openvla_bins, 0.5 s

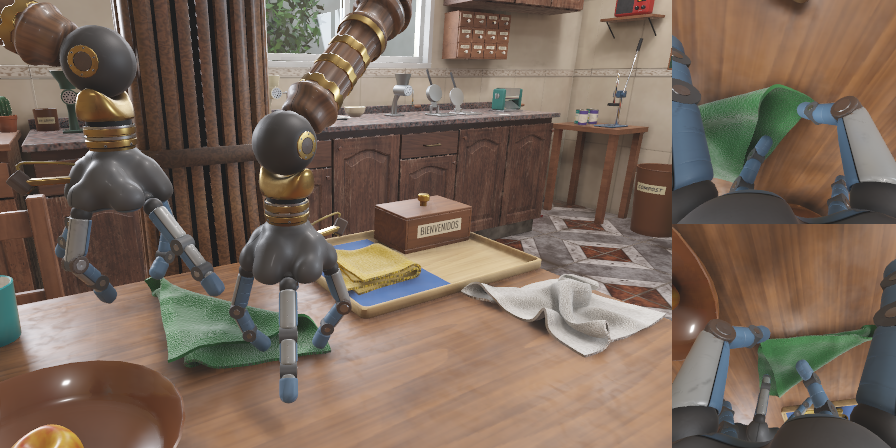R -280 75 643, 1 95 31, 45 -28 85, 61, tips 0 -41 179, 145 0 158, 0 40 179, -146 0 158. L -65 166 678, 0 95 30, 100 -2 7, 60, tips 0 40 179, 146 0 158, 0 -40 179, -143 0 160. Base. Camera 389, 0 -95 -30

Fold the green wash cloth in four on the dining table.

128 128 128 128 128 128 80 128 128 128 128 128 128 128 128 128 128 128 128 128 135 130 128 128 128 78 128 128 128 128 128 128 128 128 128 128 128 128 128 128 128
